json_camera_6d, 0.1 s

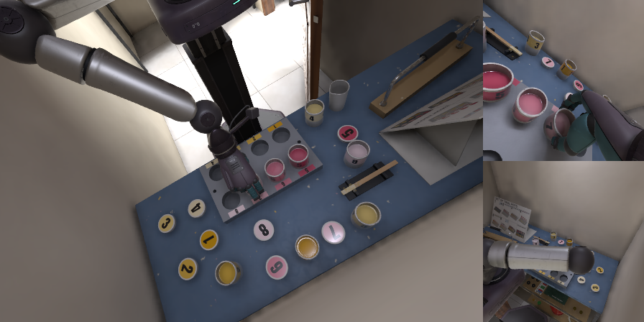R 30 62 675, 25 40 88, 43 77 -47, 47, tips 14 14 124, 24 75 125, 6 77 125, -10 43 56, -22 42 51. Base. Camera 697, -25 -40 -88
{"arm": {"position": [0.030, 0.062, 0.675], "rotation": [0.870, -0.493, -0.019, 0.427, 0.772, -0.471], "gripper": 0.047, "thumb": [0.014, 0.014, 0.124], "index": [0.024, 0.075, 0.125], "middle": [0.006, 0.077, 0.125], "ring": [-0.010, 0.043, 0.056], "little": [-0.022, 0.042, 0.051]}, "base": [0.000, 0.000, 0.000]}

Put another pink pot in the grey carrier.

{"arm": {"position": [0.030, 0.062, 0.674], "rotation": [0.870, -0.492, -0.019, 0.426, 0.773, -0.470], "gripper": 0.032, "thumb": [0.016, 0.036, 0.120], "index": [0.022, 0.064, 0.123], "middle": [0.006, 0.066, 0.122], "ring": [-0.010, 0.043, 0.056], "little": [-0.021, 0.041, 0.052]}, "base": [0.000, 0.000, 0.000]}
